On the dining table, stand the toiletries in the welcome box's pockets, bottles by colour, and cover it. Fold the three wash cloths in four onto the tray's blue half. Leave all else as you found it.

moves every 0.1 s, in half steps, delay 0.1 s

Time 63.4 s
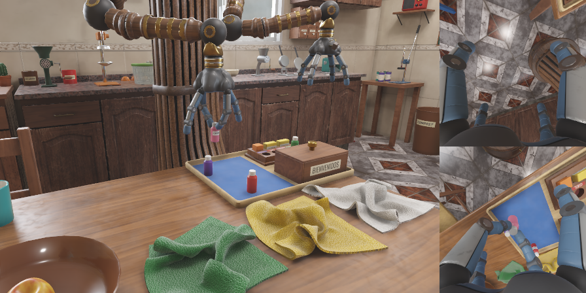C518 R499555495501600500569499428014t500483678i616500677m500517679r385500677e402468531 L616530596500600500431500427195t500610679i610500679m500390679r390500679e515475610

R566500526
R565498525
R565498525
R566498523
R566498523
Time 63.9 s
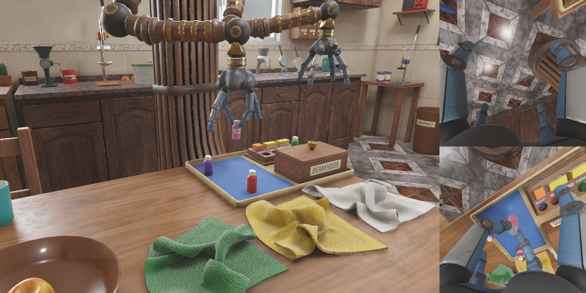C518 R518555501500600500569500428014t500483678i616500677m500517679r385500677e417474527 L617530596500600500431500427195t500610679i610500679m500390679r390500679e514475610

R565498525e558510487
R563498524
R565498525
R566498523
R564496522
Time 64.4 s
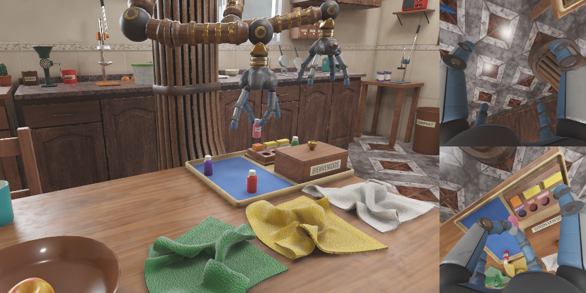C518 R536555507500600500569500428014t500483678i616500677m500517679r385500677e433478525 L616530596500600500431500427195t500610679i610500679m500390679r390500679e514475610

R563498524
R565498525
R564498522e563498491
R560504522e559494490
R552510519
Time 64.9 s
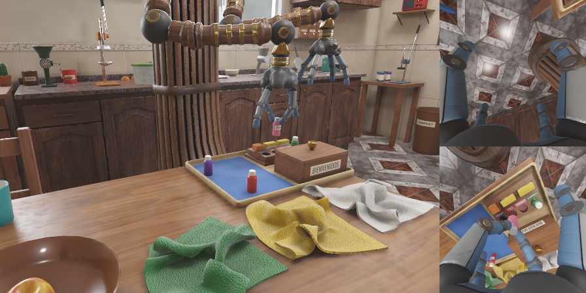C518 R554555512500600500569501428014t500483678i616500677m500517679r385500677e451479524 L617530596500600500431500427195t500610679i610500679m500390679r390500679e514475610

R530518512
R512522508
R502524504
R498524503
R499526502
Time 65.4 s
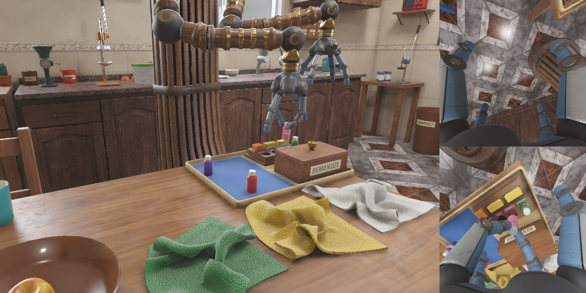C518 R562561515500600500569500428014t500483678i616500677m500517679r385500677e458479524 L616530596500600500431500427195t500610679i610500679m500390679r390500679e514475610

R501526503
R501522503
R499518502
R499512502
R498508503
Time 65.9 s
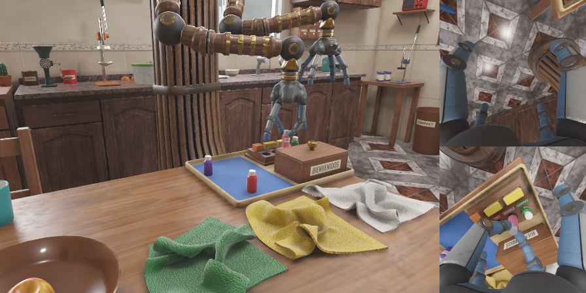C518 R562568515500600500569500428014t500483678i616500677m500517679r385500677e459481526 L617530596500600500431500427195t500610679i610500679m500390679r390500679e514475610

hold
R501498503
hold
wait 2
R500502504
R500504504
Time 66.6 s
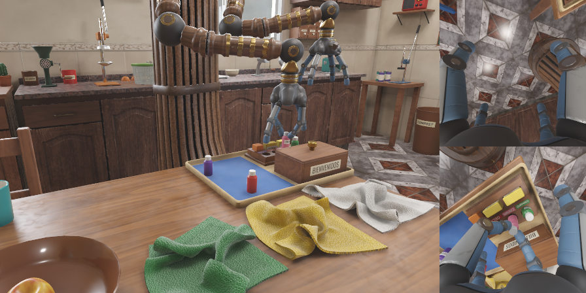C518 R562569515500600500569500428014t500483678i616500677m500517679r385500677e459481527 L617530596500600500431500427195t500610679i610500679m500390679r390500679e514475610

R501506503
R501506503e509496494
R501506503
R499506502
R499504502
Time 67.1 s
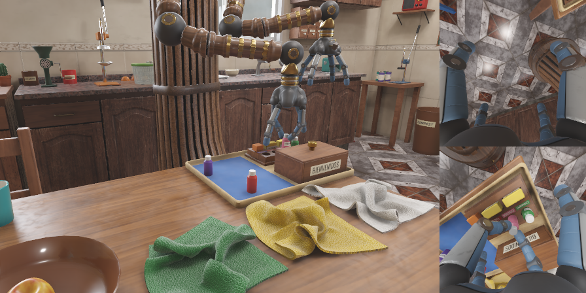C518 R562571515500600500569500428014t500483678i616500677m500517679r385500677e460481526 L616530596500600500431500427195t500610679i610500679m500390679r390500679e514475610

R501504503
R501506503
R499506502
R498506503
R498506503
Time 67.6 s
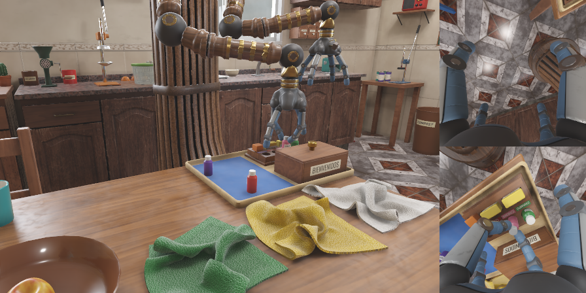C518 R562574515500600500569500428014t500483678i616500677m500517679r385500677e460481527 L616530596500600500431500427195t500610679i610500679m500390679r390500679e514475610

R501506503
R501504503
hold
hold
hold
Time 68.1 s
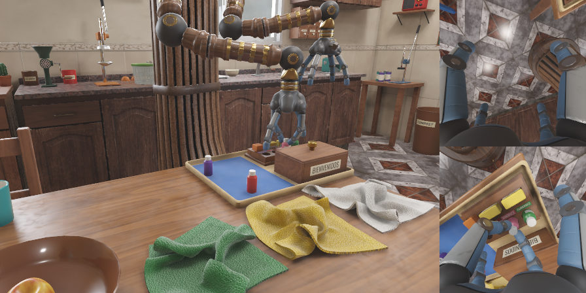C518 R562575515500600500569500428014t500483678i616500677m500517679r385500677e461481528 L616530596500600500431500427195t500610679i610500679m500390679r390500679e514475610

R499500502t500503498m500496498
Rt500501500m500499500
Rt500499500m500501500
Rt500498500m500502500
Rt500498500m500503500
Rt500497500m500503500
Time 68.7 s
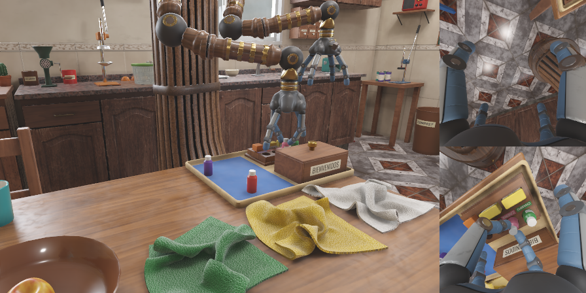C518 R562576515500600500569500428019t500481679i616500677m500519679r385500677e461481528 L616530596500600500431500427195t500610679i610500679m500390679r390500679e514475610

Rt500494500i512500494m500506500r487500494
Rt500495500i519500489r483500491
Ri520500488r480500488
Ri516500489r484500489
Ri512500491r486500490
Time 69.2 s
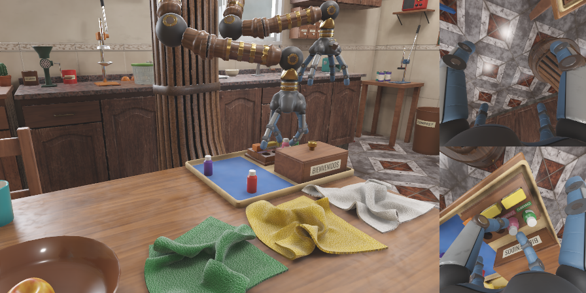C518 R562576515500600500569500428030t500475679i635500666m500524679r367500667e461482528 L616530596500600500431500427195t500610679i610500679m500390679r390500679e514475610

Ri508500493r490500492
Ri505500496
Ri503500497
hold
R500494504
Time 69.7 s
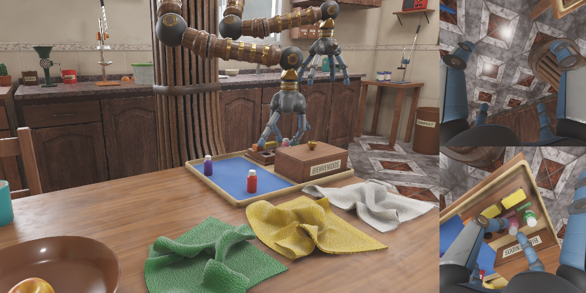C518 R562576515500600500569500428030t500475679i644500660m500525679r355500658e461482528 L616530596500600500431500427195t500610679i610500679m500390679r390500679e514475610

R500488504
R499480502i503500497
R499472502i503500497
R499462502i503500497
R498456499i503500497e498488485
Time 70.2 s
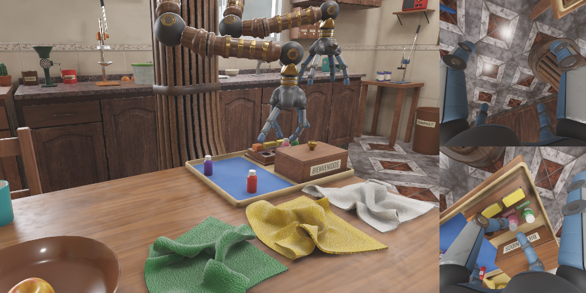C518 R562571515501600500569500428030t500475679i640500663m500525679r354500658e460481527 L616530596500600500431500427195t500610679i610500679m500390679r390500679e514475610

R489460484i506500494e492484478
R477472459499498502500
R466484442500496500500
R463492436500494500500
R462498433500494500500
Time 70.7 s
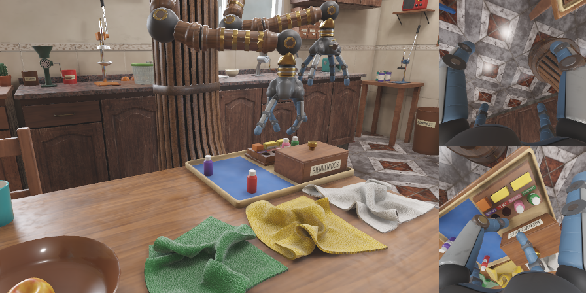C518 R556563505501600500571499429030t500475679i640500663m500525679r354500658e454478523 L616530596500600500431500427195t500610679i610500679m500390679r390500679e514475610

R462500433499494502500e484478473
R462498433499494502500e485476471
R462496433500494500500e485480476
R462498433500496500500e485482479
R462498433500496500500e488480478
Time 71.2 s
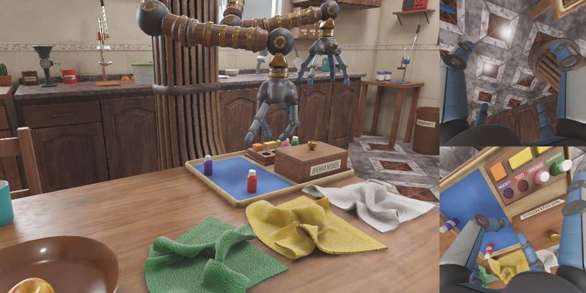C518 R546563485500600500575500434030t500475679i640500663m500525679r354500658e448473517 L617530596500600500431500427195t500610679i610500679m500390679r390500679e514475610

R464498434500494500500e492480478
R462498433499494502500e491478480
R462498433497494501500e494480480
R462496433498496499500e494478480
R461498435500496500500
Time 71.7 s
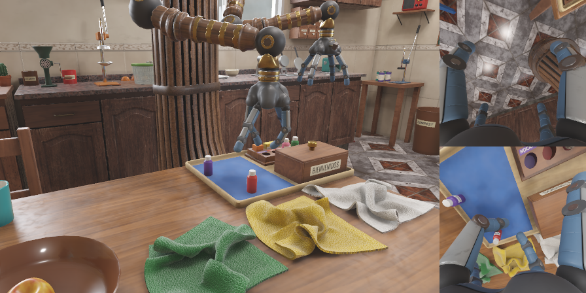C518 R535563466500600500578500438030t500475679i640500663m500525679r354500658e444468511 L616530596500600500431500427195t500610679i610500679m500390679r390500679e514475610

R462496433499494502500
R463500436499494502500
R463506436498494499500
R470512450
R484518473
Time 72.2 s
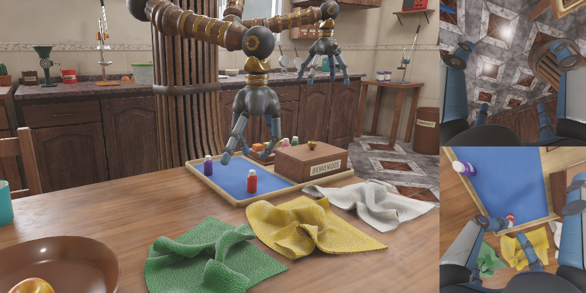C518 R525565447500600500582500442030t500475679i640500663m500525679r354500658e444463507 L616530596500600500431500427195t500610679i610500679m500390679r390500679e514475610

R494522491
R497524501e519498496
R501524503e521500497
R501524503
R500524504
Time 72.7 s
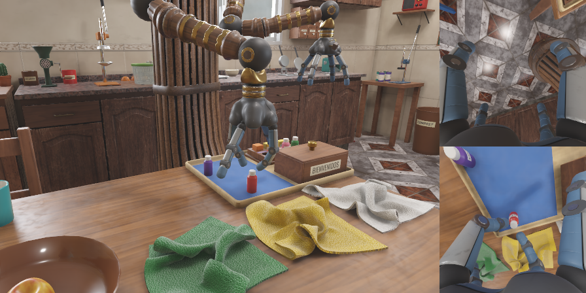C518 R523573444500600500582500442030t500475679i640500663m500525679r354500658e448463506 L617530596500600500431500427195t500610679i610500679m500390679r390500679e514475610

R498520503
R499514502
R499508502
R500504504
hold
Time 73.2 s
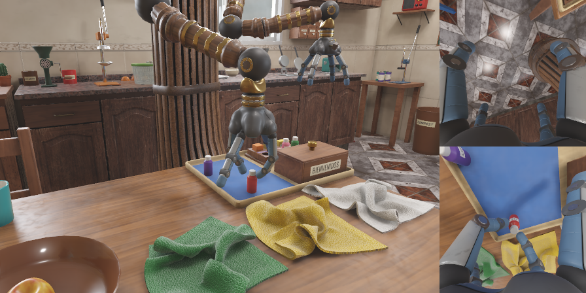C518 R523577444500600500581500442030t500475679i640500663m500525679r354500658e450464507 L616530596500600500431500427195t500610679i610500679m500390679r390500679e514475610

hold
hold
R502500501500498500500m500499500
Rt500503500m500497500
Rt500505500m500495500
R501498503m500495500
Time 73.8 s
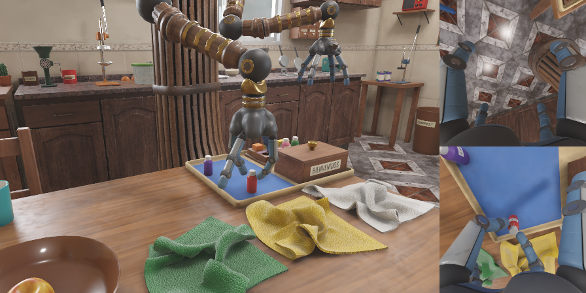C518 R524578444500600500582500443027t500477679i640500663m500523679r354500658e451464507 L616530596500600500431500427195t500610679i610500679m500390679r390500679e514475610

Rt500505500m500495500
Rt500503500
Rt500503498i505500496m500495497r502500501
Rt500506497i501500499m500490495r508500506
Rt500507496i496500503m500489494
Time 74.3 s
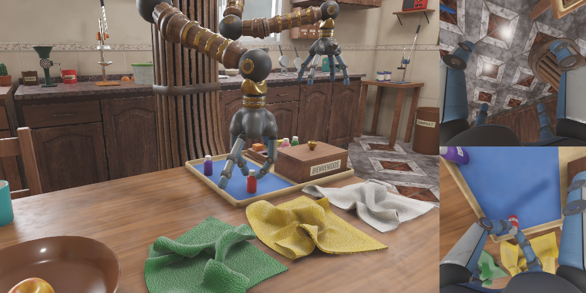C518 R524578444500600500582500443016t500482678i641500662m500518678r356500659e451464507 L616530596500600500431500427195t500610679i610500679m500390679r390500679e514475610

Ri492500506m500491496r508500506
Ri493500505r508500506
Ri496500502r508500505
Ri499500500r508500505
Rr508500505
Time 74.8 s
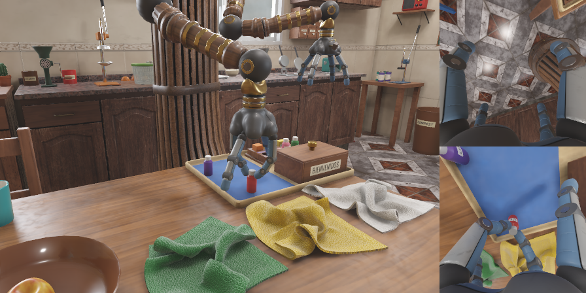C518 R524578444500600500582500443014t500483678i627500672m500517678r368500668e451464507 L616530596500600500431500427195t500610679i610500679m500390679r390500679e514475610

Ri504500498r507500504
Rr507500504
Rr507500504
R501490503
R501482503i499500500r505500503
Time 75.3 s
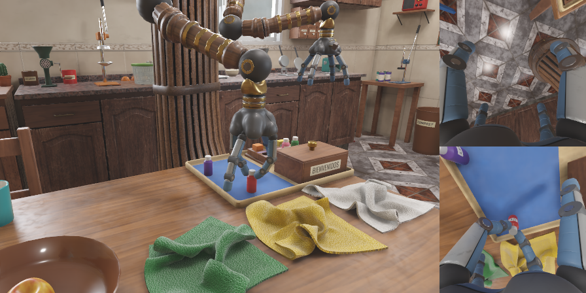C518 R524578444500600500582500443014t500483678i629500671m500517678r379500674e451464507 L616530596500600500431500427195t500610679i610500679m500390679r390500679e514475610

R498470503r505500503
R498462503i497500501
R499452502i495500503
R501446503i494500503e487480482
R500444504502500501500i494500503
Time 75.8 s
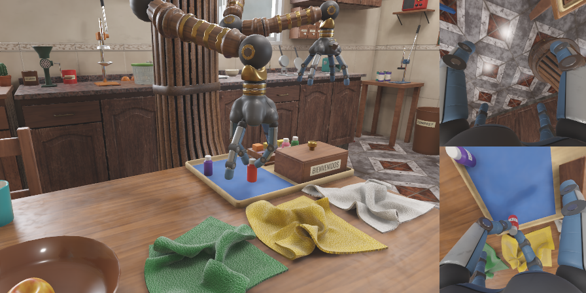C518 R524567444500600499582499443014t500483678i624500674m500517678r384500677e445461505 L616530596500600500431500427195t500610679i610500679m500390679r390500679e514475610

R500446504
R505446510i496500502
R508452522
R516468541500502500500
R523486560500506500500
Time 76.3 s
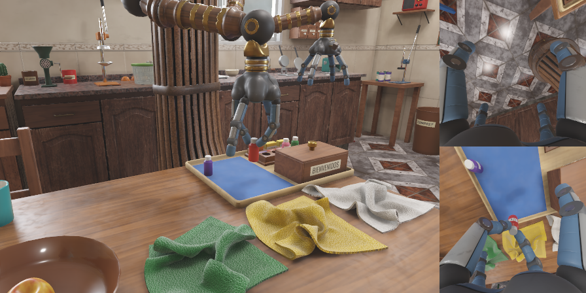C518 R526554449500600500582500442014t500483678i618500677m500517678r384500677e440460505 L616530596500600500431500427195t500610679i610500679m500390679r390500679e514475610

R528496568502506501500e504516512
R530498569502506501500e507514512
R530498569500506500500e507516514
R528500571500506500500
R527500569500506500500
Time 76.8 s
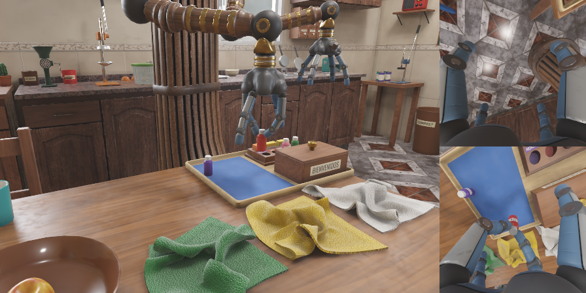C518 R533554465500600500578500438014t500483678i617500677m500517678r384500677e439464508 L617530596500600500431500427195t500610679i610500679m500390679r390500679e514475610

R525498568500506500500
R526498567500506500500
R528498568502504501500e517514511
R530498569502504501500e518512509
R528498568500506500500e519516515
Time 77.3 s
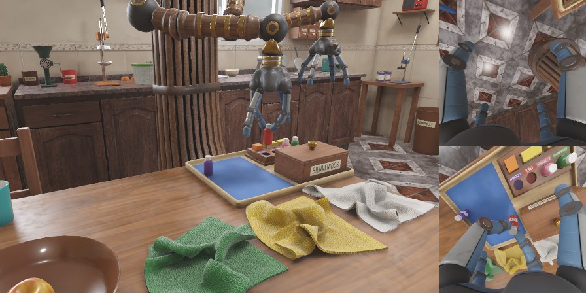C518 R541554484499600500575500434014t500483678i617500677m500517678r384500677e441470514 L616530596500600500431500427195t500610679i610500679m500390679r390500679e514475610

R527498569500506500500e519518519
R528498571500506500500e521518518
R528498568500506500500e522518517
R527500565500504500500e521518518
R524508556501504498500e521516518
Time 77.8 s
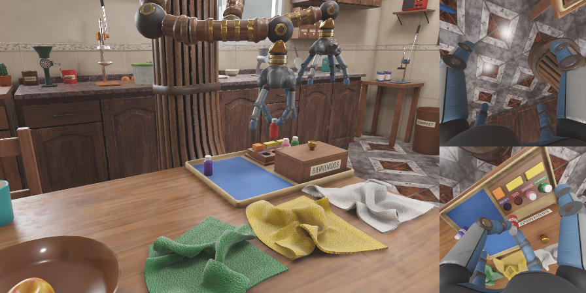C518 R549554502499600499571500429014t500483678i617500677m500517678r384500677e446475519 L616530596500600500431500427195t500610679i610500679m500390679r390500679e514475610

R519516545e518512516
R509522527500502500500
R501526513
R500526504
R499526502
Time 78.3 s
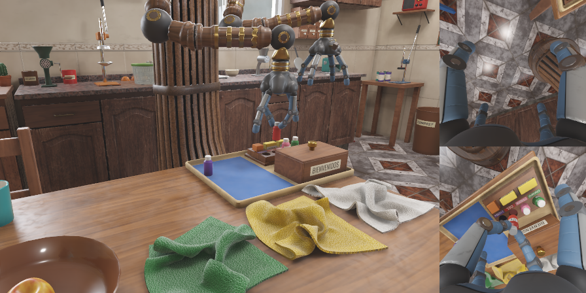C518 R552560510500600500569500428014t500483678i617500677m500517678r384500677e449479523 L616530596500600500431500427195t500610679i610500679m500390679r390500679e514475610

R501526503
R501526503
R498522503
R498518503
R499514502
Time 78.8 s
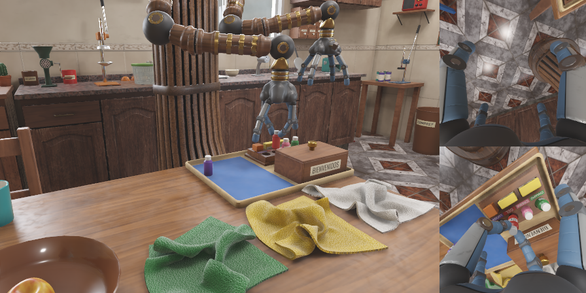C518 R552567510500600500569500428014t500483678i617500677m500517678r384500677e450480526 L617530596500600500431500427195t500610679i610500679m500390679r390500679e514475610

R501508503
hold
hold
R499498502
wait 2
R502500501
R503504499
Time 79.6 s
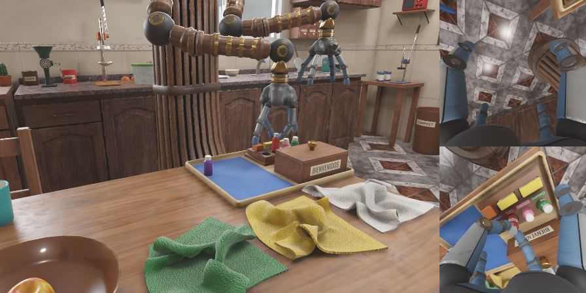C518 R552569510500600500569500428014t500483678i617500677m500517678r384500677e451481526 L616530596500600500431500427195t500610679i610500679m500390679r390500679e514475610

R502506501
R501506503
R501506503
R499506502
R498506503
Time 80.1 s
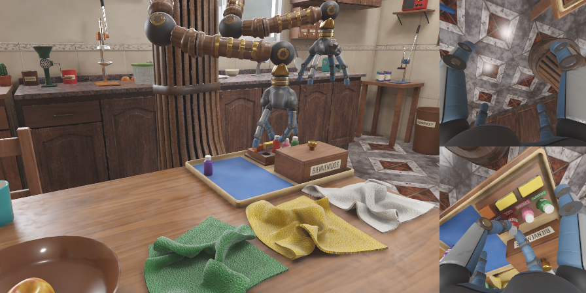C518 R553572509500600500569500428014t500483678i617500677m500517678r384500677e452481527 L616530596500600500431500427195t500610679i610500679m500390679r390500679e514475610

R500506504e503498495
R501506503e506496494
R500506500
R499506502
R500506504
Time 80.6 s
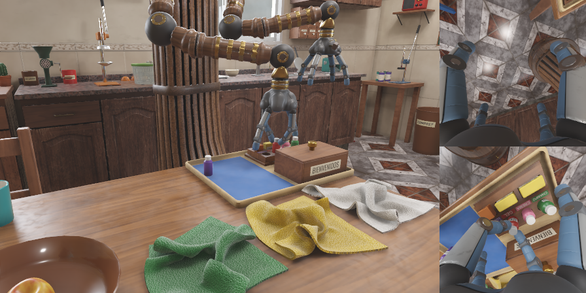C518 R552574509500600500569500428014t500483678i617500677m500517678r384500677e452481526 L616530596500600500431500427195t500610679i610500679m500390679r390500679e514475610

R501504503
R501504503
R499502502
hold
hold
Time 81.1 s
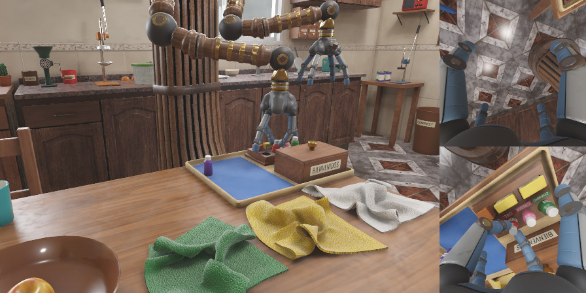C518 R552575509500600500569500428014t500483678i617500677m500517678r384500677e452481527 L616530596500600500431500427195t500610679i610500679m500390679r390500679e514475610

hold
Rt500503499i499500500m500496498
Rt500499500i501500500m500499500
Ri501500500m500501500
Rt500498500m500502500
Rt500498500i499500500m500503500
Rt500497500m500503500
Rt500496500i511500493m500505500r487500493
Rt500496500i517500490r481500489
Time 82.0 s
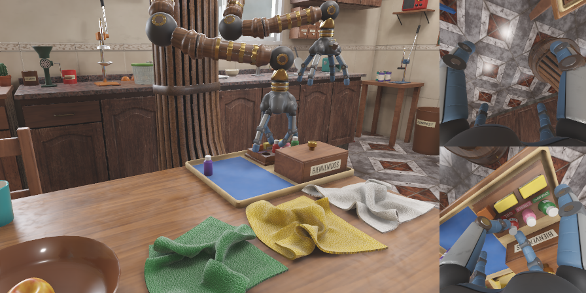C518 R552575509500600500569500428021t500480678i617500677m500520679r384500677e452481527 L616530596500600500431500427195t500610679i610500679m500390679r390500679e514475610

Ri522500486m500504500r480500488
Ri518500488r482500488
Ri512500491r487500491
Ri507500494r492500493
hold
